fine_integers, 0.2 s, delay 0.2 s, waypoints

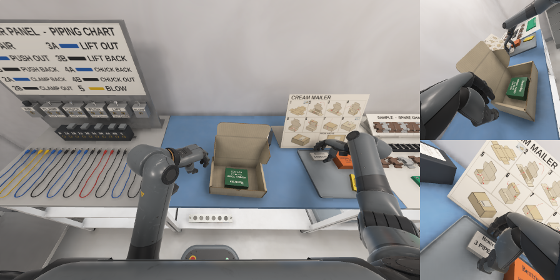R 567 -599 900, 2 4 -100, 100 4 2, 61, tips 17 8 124, 27 85 125, 6 86 125, -16 86 121. L 402 39 1053, 14 -16 -98, -64 74 -21, 21, tips 17 -28 124, 25 -65 125, 6 -66 125, -14 -66 121. Base. Head 0 49. Camera 129 0 1516, 66 0 -75, 0 -100 0
56749,-59939,89965,-21605,-22574,-727,6055,1687,824,12370,2702,8479,12468,560,8579,12462,-1609,8603,12124,40173,3920,105278,-10699,28583,-3026,2107,1687,-2793,12398,2519,-6548,12454,560,-6553,12471,-1427,-6597,12114,0,0,0,-9,8490

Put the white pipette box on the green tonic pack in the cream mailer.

56757,-59946,89437,-21674,-22470,-723,6039,1671,821,12368,2702,8479,12467,560,8595,12464,-1603,8648,12123,40254,3943,105220,-10594,28621,-3062,2146,1681,-2800,12397,2540,-6569,12458,560,-6567,12477,-1409,-6686,12063,-31,0,7,-25,8485
